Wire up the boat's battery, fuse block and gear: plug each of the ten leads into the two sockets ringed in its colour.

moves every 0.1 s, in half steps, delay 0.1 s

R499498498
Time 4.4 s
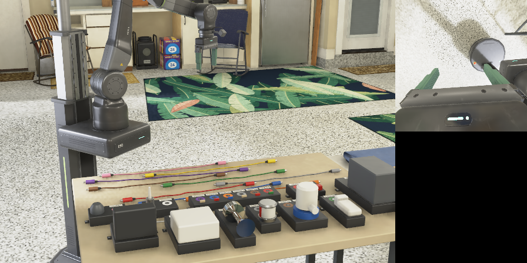C517 R508607831500600500444500417110e432509796

B502502497
B506508490
B512517479
B518525469
B523532460
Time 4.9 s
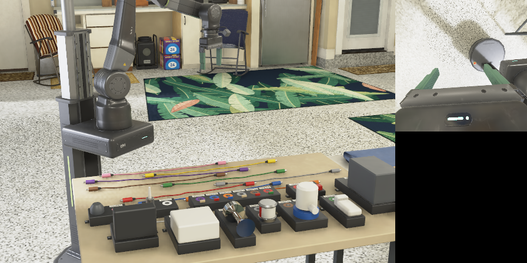C517 R515607828500600500440500420110e436509797

B528537452
B533542445
B536547439
B539550435
B541552432
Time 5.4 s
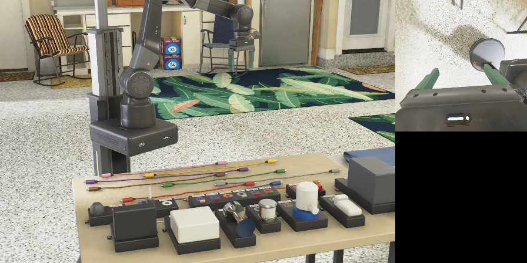C517 R549607811500600500425500434110e463509796

R499500496 B542553431
B541552431
B540550433
B538548437
B534545442
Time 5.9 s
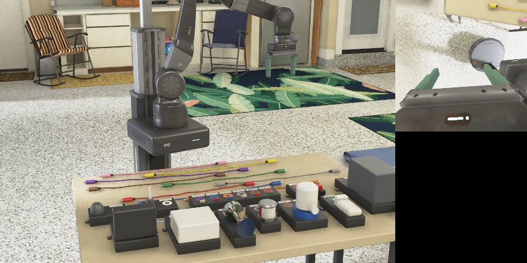C517 R585607778500600500410500456110e498509787

B530540448
B526533456
B521527465
B514520474
B508512484
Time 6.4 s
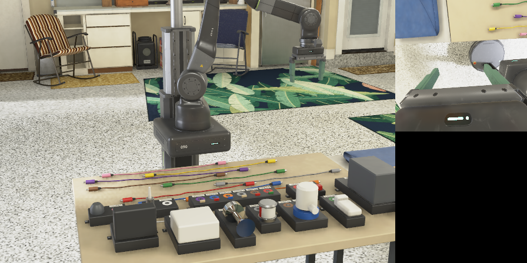C517 R603607752500600500404500472110e521509775

hold
hold
hold
hold
hold
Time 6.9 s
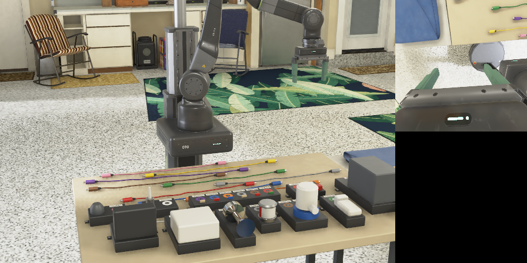C517 R604607750500600500404500473110e524509773

hold
hold
R497500499
R497506499e500508500
R498518501e500520500
R498530501e500532500
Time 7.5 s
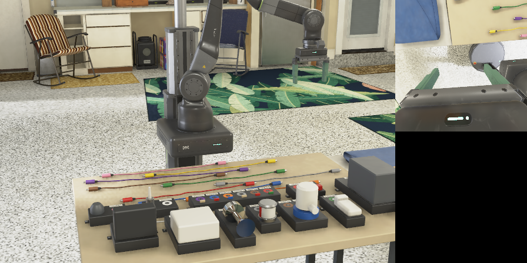C517 R605609750500600500404500473110e524510773

R497538499e500540500
R497548499e502544499
R497552499e504544500
R497546499e504542500
R497540499e500540500
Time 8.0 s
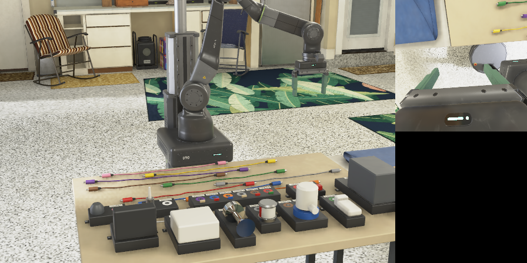C517 R605621750500600500404500473110e525520773

R498540501e500540500
R498538501e500540500
R497536499e500540500
R497538499e500540500
R498538501e500540500
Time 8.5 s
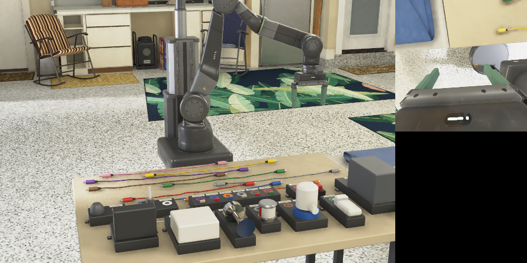C517 R605632750500600500404500473110e525531773

R498538501e500540500
R497538499e500540500
R497538499e500540500
R499538498e500540500
R500538500e500540500
